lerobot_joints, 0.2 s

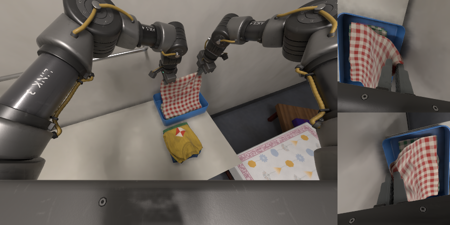R joints 103 15 -125 65 -47 13 36, 726 -179 286, 32 14 -94, -87 -35 -35, 3. L joints 105 -11 -125 66 -64 9 100, 647 19 287, 32 13 -94, 87 35 34, 8. Torso joints 856. Base. Head 0 56. Camera 122 1 759, 56 0 -83, 0 -100 0
{"right_j1.pos": 102.5, "right_j2.pos": 14.9, "right_j3.pos": -124.8, "right_j4.pos": 65.4, "right_j5.pos": -47.4, "right_j6.pos": 13.0, "right_j7.pos": 35.8, "right_grip.pos": 3, "left_j1.pos": 104.9, "left_j2.pos": -10.9, "left_j3.pos": -125.0, "left_j4.pos": 65.8, "left_j5.pos": -64.1, "left_j6.pos": 8.8, "left_j7.pos": 100.1, "left_grip.pos": 8, "t1.pos": 855.7, "forward.pos": 0.0, "left.pos": 0.0, "turn_left.pos": 0.0, "pan.pos": 0.0, "tilt.pos": 56.0}

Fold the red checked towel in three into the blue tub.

{"right_j1.pos": 100.9, "right_j2.pos": 13.5, "right_j3.pos": -125.1, "right_j4.pos": 62.1, "right_j5.pos": -45.9, "right_j6.pos": 12.9, "right_j7.pos": 34.9, "right_grip.pos": 5, "left_j1.pos": 102.9, "left_j2.pos": -11.1, "left_j3.pos": -125.3, "left_j4.pos": 62.7, "left_j5.pos": -64.2, "left_j6.pos": 7.2, "left_j7.pos": 97.9, "left_grip.pos": 5, "t1.pos": 855.4, "forward.pos": -0.1, "left.pos": 0.0, "turn_left.pos": 0.0, "pan.pos": 0.0, "tilt.pos": 56.0}
